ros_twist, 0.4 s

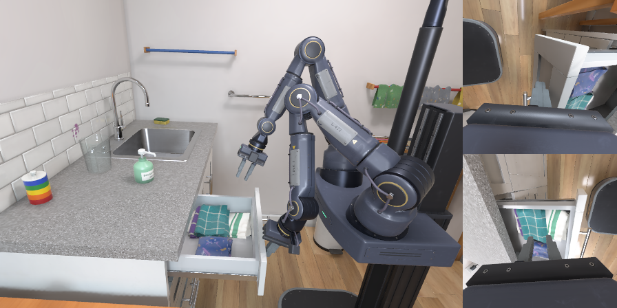R 450 -156 958, 37 17 -91, -93 1 -38, 26. L 363 119 820, 35 -17 -92, 93 -1 36, 0. Base. Camera 484 789 1451, 1 -92 -39, -100 -3 3

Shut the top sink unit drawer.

right_twist: {linear: {x: 0.000, y: 0.000, z: 0.000}, angular: {x: 0.00, y: 0.00, z: 0.00}}
right_gripper: {position: 0.026}
left_twist: {linear: {x: 0.136, y: -0.003, z: -0.006}, angular: {x: 0.01, y: -0.44, z: 0.00}}
left_gripper: {position: 0.001}
cmd_vel: {linear: {x: 0.000, y: 0.000}, angular: {z: 0.000}}
